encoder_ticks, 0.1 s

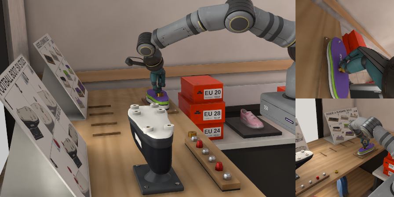R joints -7 60 -43 67 0 73 105, 501 -247 59, 0 -1 -100, -60 -80 1, 0, tips 21 41 99, 15 47 103, 5 38 53. Torso joints 506. Base. Camera 783 1210 396, -16 -96 -23, -98 17 -3
1969,2725,1554,2805,2050,2878,3241,0,21,41,99,15,47,103,5,38,53,506,0,0,2048

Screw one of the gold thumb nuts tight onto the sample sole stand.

1968,2724,1554,2807,2050,2879,3239,0,16,47,96,17,31,95,5,37,53,506,0,0,2048
